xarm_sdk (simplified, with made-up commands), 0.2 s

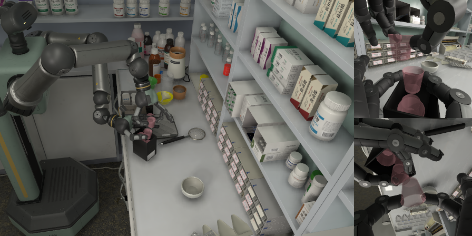R 573 -368 173, 18 -40 -90, 98 16 12, 25, tips 0 -22 128, 23 78 145, 0 21 131, -23 78 145. L 551 -368 123, 79 -62 3, -62 -79 -2, 24, tips 0 22 144, 23 -78 145, 0 -20 146, -23 -78 145. Camera 434 -1273 992, 20 74 -65, 98 -20 7
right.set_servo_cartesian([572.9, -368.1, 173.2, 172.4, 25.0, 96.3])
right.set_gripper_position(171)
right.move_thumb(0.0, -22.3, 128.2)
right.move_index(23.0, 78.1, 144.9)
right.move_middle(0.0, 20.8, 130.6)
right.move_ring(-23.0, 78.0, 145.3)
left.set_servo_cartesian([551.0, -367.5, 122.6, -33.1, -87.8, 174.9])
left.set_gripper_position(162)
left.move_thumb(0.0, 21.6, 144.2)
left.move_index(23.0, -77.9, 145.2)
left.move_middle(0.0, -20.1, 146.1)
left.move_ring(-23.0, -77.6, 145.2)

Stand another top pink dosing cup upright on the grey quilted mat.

right.set_servo_cartesian([606.2, -339.4, 181.0, 173.2, 25.3, 95.2])
right.set_gripper_position(71)
right.move_thumb(0.0, -15.5, 125.3)
right.move_index(23.0, 78.6, 144.3)
right.move_middle(0.0, 9.3, 125.1)
right.move_ring(-23.0, 78.5, 144.6)
left.set_servo_cartesian([553.5, -367.5, 123.3, -34.7, -87.6, 176.6])
left.set_gripper_position(61)
left.move_thumb(0.0, 8.7, 139.6)
left.move_index(23.0, -78.3, 145.0)
left.move_middle(0.0, 0.8, 138.0)
left.move_ring(-23.0, -77.9, 145.2)
